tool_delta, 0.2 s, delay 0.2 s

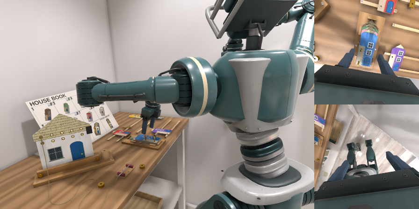R 347 130 844, 0 100 0, 94 0 34, 110. L -65 355 825, -22 97 10, 44 1 90, 68. Base. Camera 438, -1 27 96, 100 5 0

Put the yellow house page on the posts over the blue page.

R499500500500500500500 L500500500 B508498487
